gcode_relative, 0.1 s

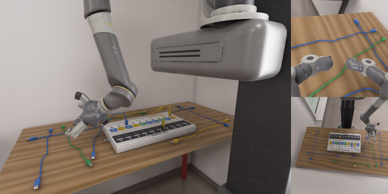R 472 340 131, 59 59 -55, 79 -54 28, 21, tips 0 -24 158, 30 122 159, 0 21 160, -30 123 158. Base. Camera -217 405 404, 83 -50 -23, -52 -85 -1

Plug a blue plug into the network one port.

G91 G1 X-1.0 Y-3.1 Z-1.7 A-1.7 B0.0 C5.0 S21.4
